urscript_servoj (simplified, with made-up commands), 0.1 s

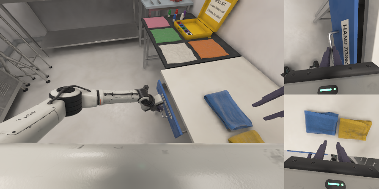R joints 133 101 -116 127 -86 107 -72, 286 -428 1013, 0 0 -100, -98 -19 0, 40. L joints 57 6 -101 69 65 -37 83, 437 -126 692, 12 -49 -87, 20 -84 50, 12. Torso joints 392. Base. Head 0 57. Camera 140 0 1347, 54 0 -84, 0 -100 0
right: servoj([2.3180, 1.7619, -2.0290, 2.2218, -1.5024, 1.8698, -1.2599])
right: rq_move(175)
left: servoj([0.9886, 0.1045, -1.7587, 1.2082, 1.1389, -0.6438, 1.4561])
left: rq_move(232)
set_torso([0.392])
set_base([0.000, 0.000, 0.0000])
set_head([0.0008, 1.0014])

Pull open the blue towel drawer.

right: servoj([2.3188, 1.7626, -2.0275, 2.2254, -1.5014, 1.8715, -1.2568])
left: servoj([0.9901, 0.1455, -1.7604, 1.2559, 1.1259, -0.6440, 1.4575])
left: rq_move(255)
